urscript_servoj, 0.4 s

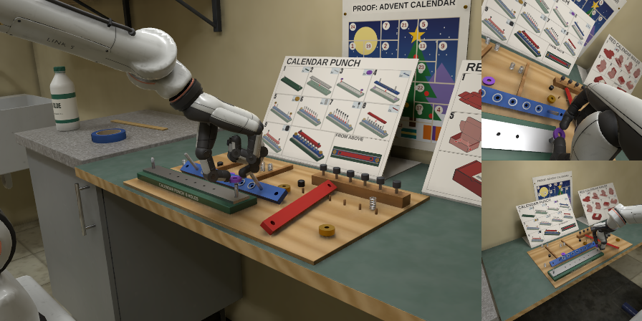R joints 6 -18 130 -32 35 24, 527 -70 927, 5 -3 -100, 92 -39 6, 7, tips 25 46 155, 26 84 157, 9 64 89, -15 60 79, -31 60 72. Torso joints 363. Base. Camera -57 -750 1229, 63 72 -28, 74 -67 -5
servoj([0.0987, -0.3093, 2.2746, -0.5505, 0.6140, 0.4173])
rq_move(241)
set_thumb([0.025, 0.046, 0.155])
set_index([0.026, 0.084, 0.157])
set_middle([0.009, 0.064, 0.089])
set_ring([-0.015, 0.060, 0.079])
set_little([-0.031, 0.060, 0.072])
set_torso([0.363])
set_base([0.000, 0.000, 0.0000])

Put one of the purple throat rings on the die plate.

servoj([0.1016, -0.3059, 2.2780, -0.5500, 0.6058, 0.4197])
rq_move(255)
set_thumb([0.025, 0.053, 0.151])
set_index([0.027, 0.076, 0.154])
set_ring([-0.015, 0.061, 0.079])
